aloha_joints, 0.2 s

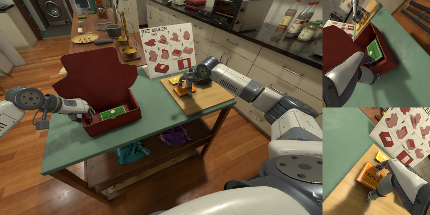R joints 48 61 -44 91 60 -62 19, 618 -403 807, 0 0 -100, 100 6 0, 95, tips 15 -8 124, 24 102 125, 6 102 125, -10 40 66, -22 39 60. L joints 66 41 -64 91 87 -67 -40, 588 129 825, 15 6 -99, -17 99 3, 5, tips 14 -39 123, 23 -58 125, 6 -60 125, -10 -43 56, -22 -42 51. Torso joints 575. Base. Camera 123 -33 1288, 63 -28 -72, -40 -91 0
[1.156, 0.712, -1.120, 1.597, 1.511, -1.163, -0.703, 0.05, 0.014, -0.039, 0.123, 0.023, -0.058, 0.125, 0.006, -0.060, 0.125, -0.010, -0.043, 0.056, -0.022, -0.042, 0.051, 0.836, 1.073, -0.775, 1.585, 1.042, -1.074, 0.337, 0.99, 0.015, -0.008, 0.124, 0.024, 0.102, 0.125, 0.006, 0.102, 0.125, -0.010, 0.040, 0.066, -0.022, 0.039, 0.060, 0.575, 0.000, 0.000, 0.000]

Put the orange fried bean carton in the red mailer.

[1.152, 0.710, -1.123, 1.591, 1.510, -1.161, -0.706, 0.00, 0.017, -0.052, 0.118, 0.023, -0.054, 0.124, 0.006, -0.054, 0.123, -0.010, -0.043, 0.056, -0.022, -0.042, 0.051, 0.837, 1.070, -0.776, 1.582, 1.042, -1.075, 0.335, 0.89, 0.015, -0.004, 0.124, 0.024, 0.097, 0.125, 0.006, 0.097, 0.125, -0.010, 0.041, 0.065, -0.021, 0.039, 0.059, 0.575, 0.000, 0.000, 0.000]
